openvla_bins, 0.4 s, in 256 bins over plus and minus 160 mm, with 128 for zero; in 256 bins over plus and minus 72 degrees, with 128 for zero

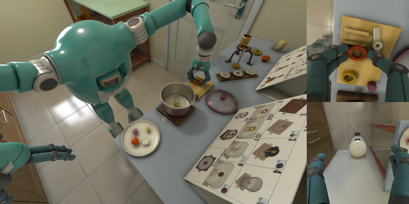R -283 183 343, 5 61 79, 72 -57 40, 126, tips 0 -75 146, 12 74 147, -12 74 147. L 243 -118 758, 8 59 81, 79 46 -42, 39, tips 0 28 146, 12 -27 147, -12 -28 146. Base. Camera 1422, -5 -62 -79

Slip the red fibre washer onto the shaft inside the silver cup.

128 128 128 128 128 128 255 128 128 128 128 128 128 128 128 128 128 128 128 128 128 128 63 128 129 128 128 131 128 128 125 128 128 128 128
